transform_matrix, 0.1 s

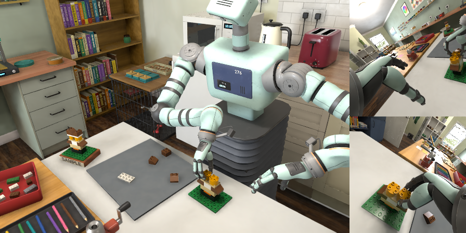R 435 121 97, 1 27 -96, 100 -5 0, 26, tips 13 18 105, 18 57 106, 3 56 106. L 465 357 200, 10 -39 -91, -82 48 -30, 81, tips 13 10 103, 18 -89 104, 3 -90 105. Base. Camera 1036 581 739, -62 -62 -48, -69 72 -5
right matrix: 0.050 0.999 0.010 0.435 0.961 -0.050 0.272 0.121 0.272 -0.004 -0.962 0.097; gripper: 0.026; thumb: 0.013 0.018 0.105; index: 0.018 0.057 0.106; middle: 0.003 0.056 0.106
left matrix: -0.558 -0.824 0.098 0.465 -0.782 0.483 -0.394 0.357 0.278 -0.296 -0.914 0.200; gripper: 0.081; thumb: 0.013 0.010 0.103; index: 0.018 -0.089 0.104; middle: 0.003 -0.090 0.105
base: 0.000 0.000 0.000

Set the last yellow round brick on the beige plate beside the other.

right matrix: 0.050 0.999 0.010 0.435 0.961 -0.050 0.271 0.121 0.271 -0.004 -0.963 0.098; gripper: 0.012; thumb: 0.013 0.019 0.105; index: 0.018 0.056 0.106
left matrix: -0.558 -0.824 0.098 0.465 -0.782 0.482 -0.394 0.357 0.278 -0.297 -0.914 0.200; middle: 0.003 -0.089 0.105
